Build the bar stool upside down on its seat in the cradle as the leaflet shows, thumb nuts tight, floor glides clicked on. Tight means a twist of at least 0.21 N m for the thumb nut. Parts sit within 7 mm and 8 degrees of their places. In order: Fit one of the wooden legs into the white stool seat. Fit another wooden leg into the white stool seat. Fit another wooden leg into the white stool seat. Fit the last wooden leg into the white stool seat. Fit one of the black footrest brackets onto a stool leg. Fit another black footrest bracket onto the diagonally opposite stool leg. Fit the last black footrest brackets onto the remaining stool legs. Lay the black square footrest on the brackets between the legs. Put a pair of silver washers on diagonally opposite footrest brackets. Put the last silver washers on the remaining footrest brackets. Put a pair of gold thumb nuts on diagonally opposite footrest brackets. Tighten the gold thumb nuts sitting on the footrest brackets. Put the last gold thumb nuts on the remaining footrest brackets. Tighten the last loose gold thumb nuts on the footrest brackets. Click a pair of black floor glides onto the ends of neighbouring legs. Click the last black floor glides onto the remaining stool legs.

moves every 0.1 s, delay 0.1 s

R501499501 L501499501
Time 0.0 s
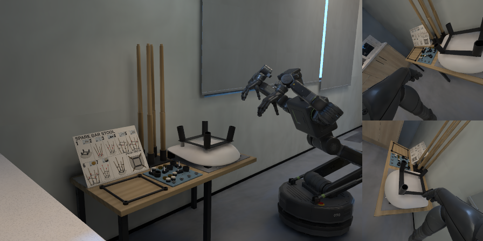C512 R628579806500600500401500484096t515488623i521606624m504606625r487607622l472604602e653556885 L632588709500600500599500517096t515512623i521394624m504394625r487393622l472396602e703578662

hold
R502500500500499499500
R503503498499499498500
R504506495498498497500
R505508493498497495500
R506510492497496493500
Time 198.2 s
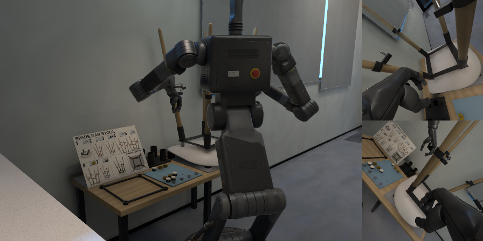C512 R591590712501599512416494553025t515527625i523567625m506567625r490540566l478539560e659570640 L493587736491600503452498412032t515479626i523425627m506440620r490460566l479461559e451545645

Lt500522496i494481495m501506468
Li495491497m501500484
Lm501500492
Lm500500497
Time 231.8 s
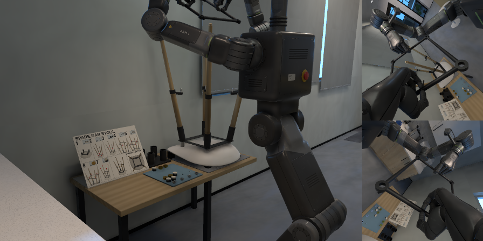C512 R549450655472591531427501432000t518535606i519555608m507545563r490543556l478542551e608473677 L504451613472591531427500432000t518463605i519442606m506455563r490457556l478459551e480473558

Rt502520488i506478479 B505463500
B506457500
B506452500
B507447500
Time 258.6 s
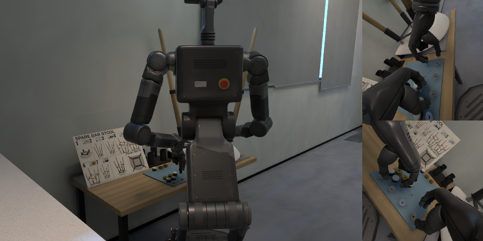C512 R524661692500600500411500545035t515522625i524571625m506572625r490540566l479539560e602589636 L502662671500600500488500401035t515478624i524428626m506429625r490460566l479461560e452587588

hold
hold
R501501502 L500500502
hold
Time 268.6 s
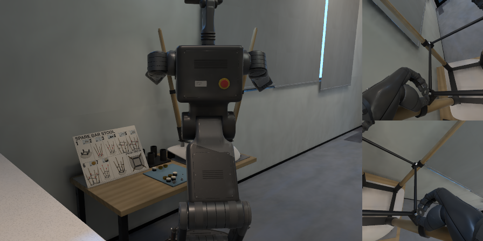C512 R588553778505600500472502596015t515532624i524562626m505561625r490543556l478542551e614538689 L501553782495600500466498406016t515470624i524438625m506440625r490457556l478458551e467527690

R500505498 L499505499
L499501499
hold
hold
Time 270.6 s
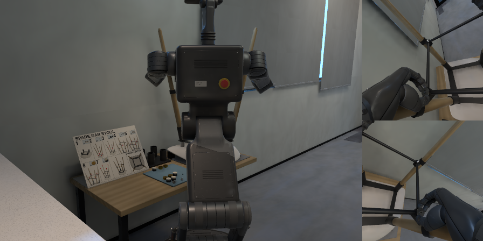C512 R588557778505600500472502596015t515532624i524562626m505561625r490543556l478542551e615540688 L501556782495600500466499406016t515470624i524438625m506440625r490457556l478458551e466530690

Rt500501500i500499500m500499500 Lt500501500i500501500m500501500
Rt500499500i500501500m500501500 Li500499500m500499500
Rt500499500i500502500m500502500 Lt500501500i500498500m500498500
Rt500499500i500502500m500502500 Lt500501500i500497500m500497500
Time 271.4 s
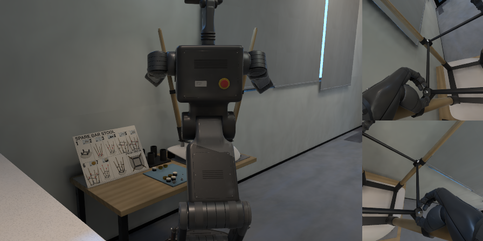C512 R588557778505600500472502596025t514527625i524567626m505566625r490542557l478542552e615540688 L501557781495600500466499406025t515474624i524433626m506436625r490457556l478459551e466530690

Rl501500503 Lr500501504l501501504
R499494499r500500503l500500503 L500495499
R499487499r500500502l500500502 L500487499r500500502l500500502
R499481499r500500502 L500481499
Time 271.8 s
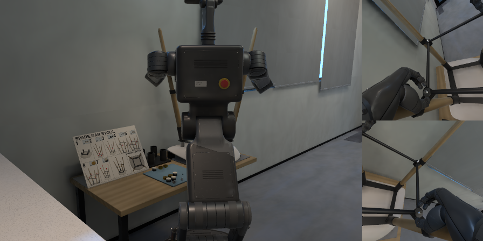C512 R588556778505600500472502596029t514525625i524569626m506568625r490541563l478540556e615540688 L501556782495600500466498406028t515475624i524432626m507432625r490459561l479460555e466530690

R499478498l500500501 L499479498r500500502l500500502
R499482498r500500501l500500501 L499484498r500500502
Rr500500501 L499490498r500500502l500500502
Lr500500502
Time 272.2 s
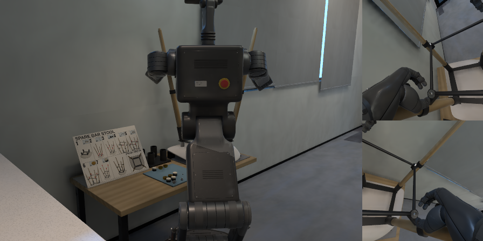C512 R588549778505600500472502596029t514525625i524569626m506568625r490541565l478540558e614536689 L501549782495600500466499406028t515475624i524432626m507432625r490459564l478460558e467526691

Rl501499501
Lr500501501l501500501
R499498496t501498500i500501500m500502500 L500498496500501500500t500502500i500498500m500497500
R495498484500498500500t501497500i500503500m500503500 L501495484500503499500t500503500i500497500m500496500
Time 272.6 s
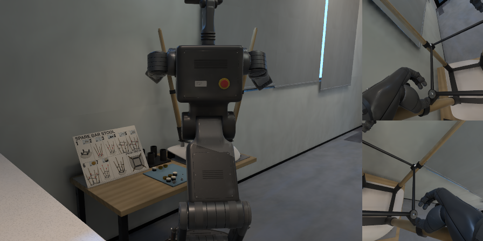C512 R588549778505600500472502596029t514525625i524569626m506568625r490540566l479539559e614536690 L501549782495600500466498406028t515475624i524432626m507432625r490459566l478461559e467525691

R490499469500495501500m500503500 L502491470500506498500
R486501455500492501500t500498500 L501491455500509498500
R483504448500490501500 L501494447500511497500
R482508445500489501500 L499503444499511497500
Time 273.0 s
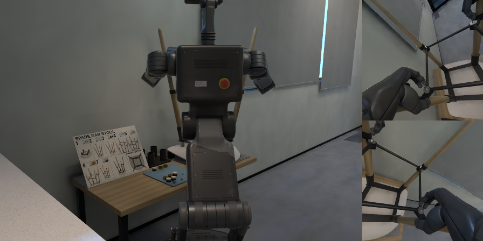C512 R585549768504600500466501594034t515522625i524572626m506572625r490540566l479539559e618542685 L502546771497600501459500409034t514478624i524429626m507428625r490460566l479461560e459532688

R482513445499488501500 L497512444499511496500e469532478
R483518448499488500500 L495523449499511496500
R484523450499488500500 L493532453498511497500
R484529452498488501500 L491538459498509497500
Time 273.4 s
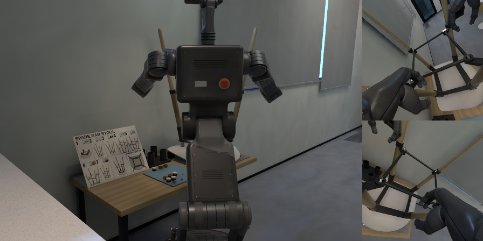C512 R578554747503600502452500588035t515522625i524572626m506572625r490540566l479539559e625553676 L502551750502600501446502416035t514478624i524429626m507428625r490460566l479461560e447546679

R485534455498488501500 L490543464498508497500
R487539461498489501500 L490546469499507497500
R488544465499489501500 L489548471499506498500
R489547469499489501500 L490547471499506498500
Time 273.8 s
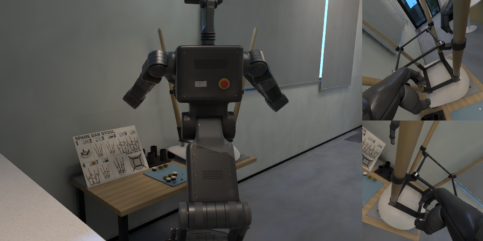C512 R572568729503600501438501579035t515522625i524572626m506572625r490540566l479539559e630563663 L498568735506600499436503423035t514478624i524429626m507428625r490460566l479461560e437559665

R489549472499490500500 L491548470499506498500
R487548474499490500500 L492547469499506499500
R484548474499489500500 L492546468499505500500
R481547475499489501500 L493544467500505500500
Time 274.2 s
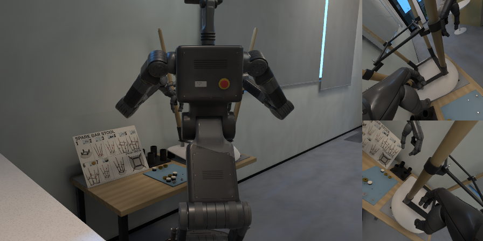C512 R567588717502600500427502568035t515522625i524572626m506572625r490540566l479539559e632571650 L495588723508600498430504428035t514478624i524429626m507428625r490460566l479461560e431568649

R478547476500490501500 L495544466500504500500
R474545476500489501500 L496544464500504500500
R472544476500489500500 L496543463500504500500
R469543477500489500500 L497542462500505501500
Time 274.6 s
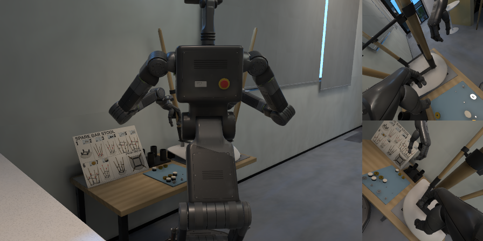C512 R558607707501600499418502557035t515522625i524572626m506572625r490540566l479539559e630576641 L492606709507600497426504433035t514478624i524429626m507428625r490460566l479461560e426572634

R468541478500489500500 L498541462500504501500
R465540479500489501500 L500541461500504502500
R464538480500489501500 L500540461501503502500
R463537480500489501500 L501539460501504502500
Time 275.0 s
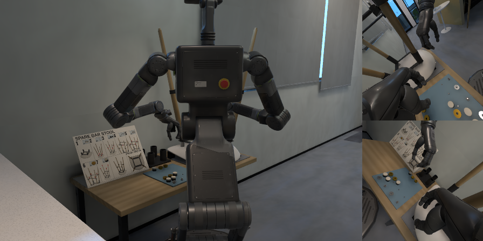C512 R545624698502600499410502543035t515522625i524572626m506572625r490540566l479539559e623582638 L491623694506600497422503437035t514478624i524429626m507428625r490460566l479461560e423573619

R463537481501489501500 L500539460501503502500
R462538481501489501500 L500540460501503502500e503501469
R462539481500489501500 L501541460501503502500
R464539482500490501500 L501542463501503502500
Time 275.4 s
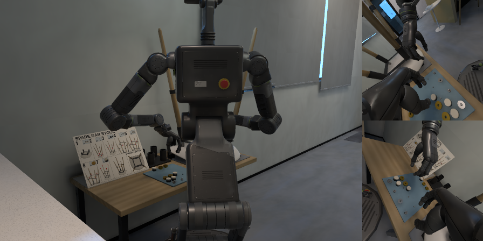C512 R529640690501600500404501528035t515522625i524572626m506572625r490540566l479539559e613586637 L491639677503600498419501441035t514478624i524429626m507428625r490460566l479461560e422573607

R467539484500490500500 L501542465501503502500
R473538487501492500500 L501539472501503501500
R480532491501494501500 L501533480501502501500
R490520495 L500520490
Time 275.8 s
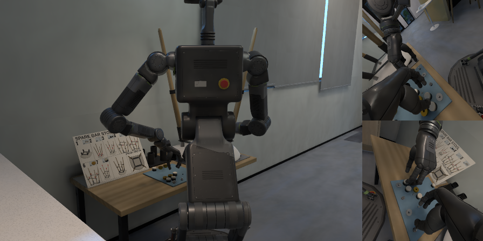C512 R516656684501600500401501515035t515522625i524572626m506572625r490540566l479539559e600589639 L491656663501600500417501445035t515478624i524429626m507428625r490460566l479461560e425574599

R497507499
L500500501
hold
hold
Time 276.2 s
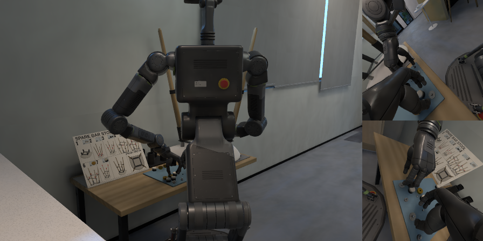C512 R513661682500600501401500512035t515522625i524572626m506572625r490540566l479539559e597589639 L491661660500600501416500445035t515478624i524429626m507428625r490460566l479461560e426575598

L501499501
hold
R502500502
hold
R502500502
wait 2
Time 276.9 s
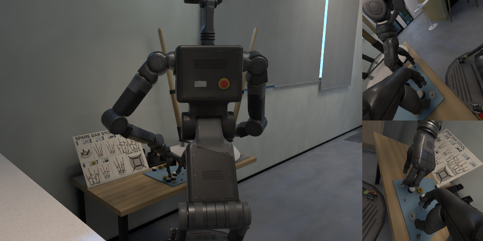C512 R513662683500600501401500512035t515522625i524572626m506572625r490540566l479539559e597589639 L491661660500600501416500445035t515478624i524429626m507428625r490460566l479461560e426575598

hold
R500510501 L500509501
R500520501 L500519500
R500525500 L500525500
R501524501 L501525500
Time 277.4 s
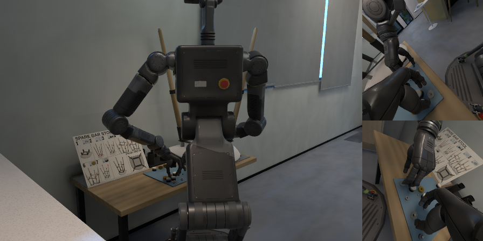C512 R513665683500600500401500512035t515522625i524572626m506572625r490540566l479539559e595589640 L491665660500600501416500445035t515478624i524429626m507428625r490460566l479461560e427576599

R501520501 L500520501
R501514501500500500500 L501514501
R501507500 L500507501
hold
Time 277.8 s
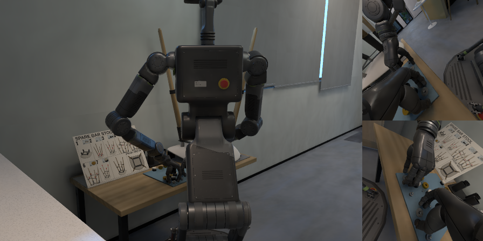C512 R513674683500600500401500512035t515522625i524572626m506572625r490540566l479539559e591589641 L491674660500600500416500445035t515478624i524429626m507428625r490460566l479461560e429578603

Li500499500
Ri500500499
Lt501500500
Rt500506500i500494500m500495500 L501500500t501501500
Ri500496500
Rt500506500i500495500m500495500 Li500500499
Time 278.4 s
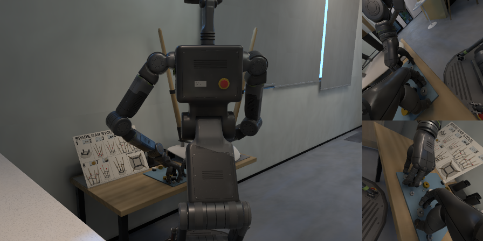C512 R513674683500600500401500512033t515522625i524570625m506571625r490540566l479539559e591589641 L491674660500600501416500445035t515478624i524428626m507428625r490460566l479461560e429578603

Rt500507499i500495500m500495500
Rt500508499m500495500
R499501501t500508499i500495500m500495500
Rt500506500i500495500m500495500 Li500500501
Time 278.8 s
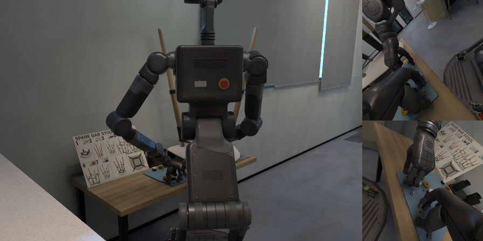C512 R514674683500600500401500512022t515526625i524563625m506564625r490540566l479539559e591589641 L491674660500600501416500445035t515479624i524428625m506428625r490460566l479461560e429578603

Rt500507500i500499500m500500499
Rt500506499m500501499
Rt501511497i499495498m500495498r500500499
Rt501518494i498491497m500491497r500500497l500500497
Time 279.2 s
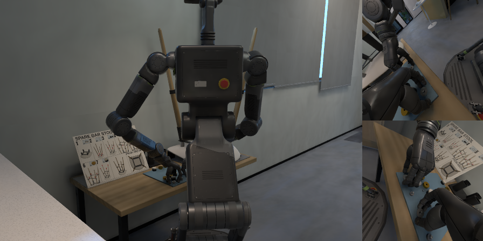C512 R513674683500600500401500512021t515527626i524562626m506563625r490540566l479539559e591589641 L491674660500600501416500445035t515479624i524428626m506428625r490460566l479461560e429579603

Rt502523492i498488496m499488496l501500497
Rr500500497
Rt502521493r500500497l501501498 Lt500498500i500504500m500503500
Rl501500498 Lt500495500i500506500m500505500
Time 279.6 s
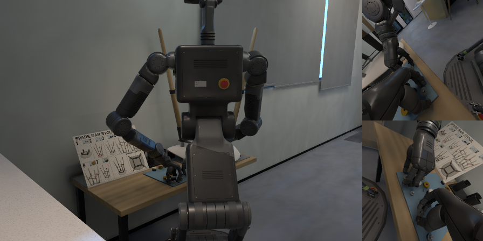C512 R513674683500600500401500512016t515530624i524560625m506561625r490540563l479539557e591589641 L491674660500600501416501445035t515479624i524428626m506428625r490460566l479461560e429578603

Rr500500497l500500498 Li500506500m500505500
Rl500500498 Lt500496500i500507499m500505500
Rr500501497l500500498 Lt499496500i500507499m500505500
Li500506500m500505500
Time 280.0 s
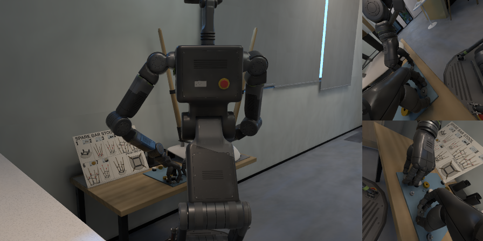C512 R513674683500600500401500512016t515530624i524560625m505561625r490540560l479540554e591589641 L491674660500600501416501445025t516474624i524433626m506434625r490460566l479461560e429578603

Rt501521493r500501498l500501498 Lt500496500i500502500m500501499
Lt500499500i500499500m500500499
Lt501494498i499504498m500505498r500500499l500500499
Rr500501499l500501499 Lt501487496i498509497m499509497r500500497l500500497
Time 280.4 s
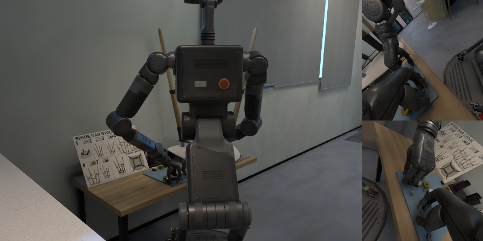C512 R513674683500600500401500512016t515530624i524560625m505561625r490541557l478540552e591589641 L491674660500600501416500445020t515471624i524437626m507435625r490460566l479461560e429578603

Lt502481494i498512497m499512496
Lt502483495r500500497l501500497
Lt501483495i498510497r500500497
Lr500500497l501499498
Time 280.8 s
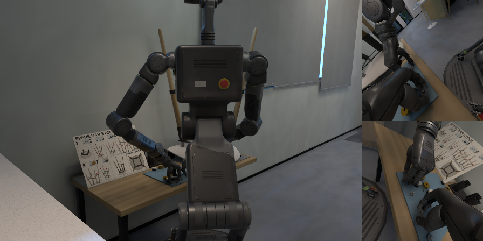C512 R513674683500600500401500512016t515530624i524560625m505561625r490542556l478541551e591589641 L491674660500600501416500445016t516469624i524439625m506437625r490460563l479460556e429579603

Lm500509496r500500497l500500498
Ll500500498
R501497501 L500496500r500499497l500500498
R501492501 L500491500
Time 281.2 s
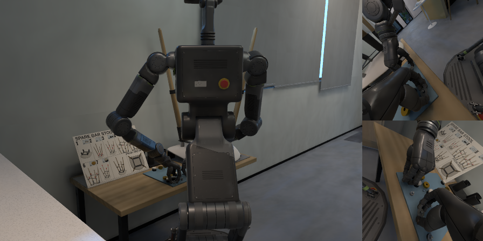C512 R513674683500600500401500512016t515530624i524560625m505561625r490542556l478541551e591589641 L491674660500600501416500445016t515469624i524439625m506437625r490460559l479460553e429579603

R500484501t501517495i498492498m500490496r499501499 L500484501
R501477500t500514496i498493498m501491496 L500477501r499499499l500499499
R501478500 L501478501
L501487500
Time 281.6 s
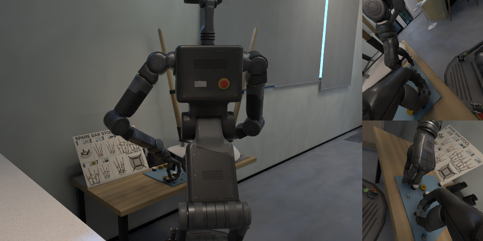C512 R513668683500600500401500512016t515529625i524560625m506561626r490543556l478541551e594589640 L491667660500600501416500445016t515469624i524439625m506437625r490459557l479459552e428577601

R500497501 Lm500509497r500498499l500499499
hold
hold
Rt502515496i499494498
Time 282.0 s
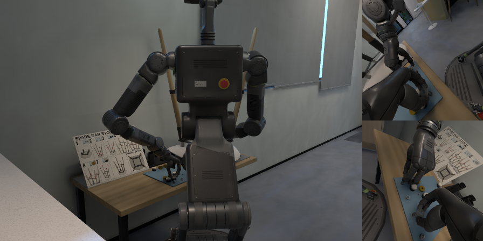C512 R513666683500600500401500512017t514529625i524559625m507561626r490543556l478541551e595589640 L491665660500600500416500445016t515469624i524439625m506437625r490457556l478458551e427576599

Lt500483494
L502500501
L503500502
hold
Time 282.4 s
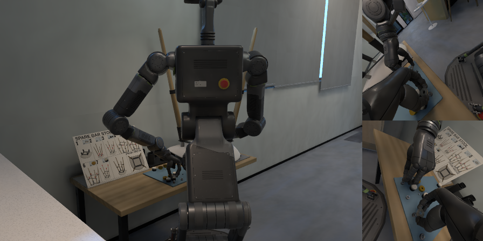C512 R513666683500600500401500512017t515529625i524560625m507561625r490543556l478541551e595589640 L491666660500600501416500445016t514469624i524439625m506437626r490457556l478458551e427576599

L501500502
hold
hold
hold
R510489503500502500500 L499486509500499500500
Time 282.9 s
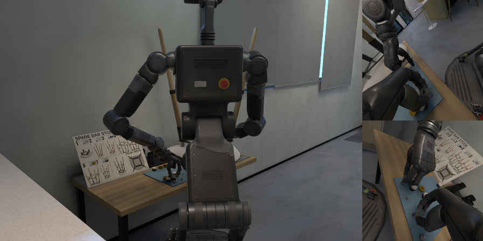C512 R513666683500600500401500512017t515529625i524560625m507561625r490543556l478541551e595589640 L491666661500600500416500445016t514469624i524439625m506437626r490457556l478458551e427576600

R520477505500505500500 L496472519500497500500e496497499
R529467507500508500500e530499486 L494460528500495501500
R533463507500509500500t501518495i499493498m499491496 L494455531499494501500
R535460508500510500500t502520494i499492497m499490495 L493451533500493500500
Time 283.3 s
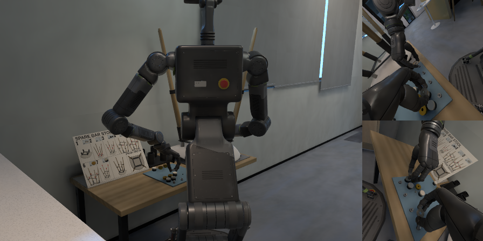C512 R520658684500600501402500518017t515529625i524560625m507561625r490543556l478541551e603589637 L490657667500600501418500442016t514469624i524439625m506437626r490457556l478458551e426576600

R535459507500510500500t502521493i498491497m499489495 L493451532500493500500
R534458506500510500500t502521493 L493451531500493501500
R534459506500510500500 L494451530500493501500
R534459506500510499500 L494450530500493500500
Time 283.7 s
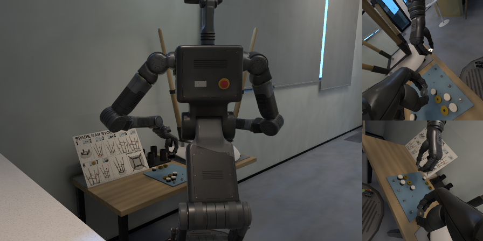C512 R534641687500600501405499532016t515529625i524559625m507561625r490543556l478541551e617586632 L487637680499600501424500434016t514469624i524439625m506437626r490457556l478458551e423574604

R534458505500510499500 L494448530500493500500
R533458504500510499500 L494449529500493501500
R533458504500511500500 L494449528500492501500
R533457504500511500500 L494448527500492500500
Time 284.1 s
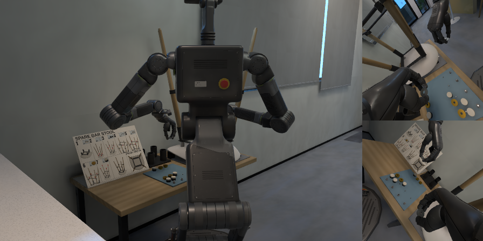C512 R548624689501600502411500545016t515529625i524559625m507561625r490543556l478541551e628581628 L484616692499600501431500427016t514469624i524439625m506437626r490457556l478458551e421572613

R532458504499511500500 L494449526500492500500
R528463503499509499500e518487497 L494454523500493501500
R522471502500507499500 L495462519500494501500e504498526
R513483501500504499500 L497478511
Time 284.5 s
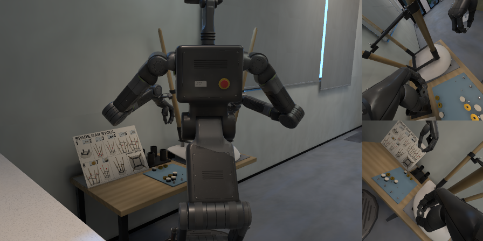C512 R560608690501600502419500558016t515529625i524559625m507561625r490543556l478541551e637575626 L482596702498600501440500420016t514469624i524439625m506437626r490457556l478458551e421571625

R505493501t502518495i499492498m499490496 L500492504
Rt501515496i499494498m499492497
R499499500500500500500 L500500500
hold
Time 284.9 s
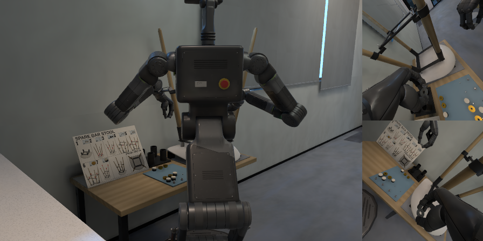C512 R564603690502600502421500561016t515529625i524560626m506561625r490543556l478541551e639573626 L481590705498600501442499418016t514469624i524439625m506437626r490457556l478458551e422570629

hold
hold
L499500500
hold
hold
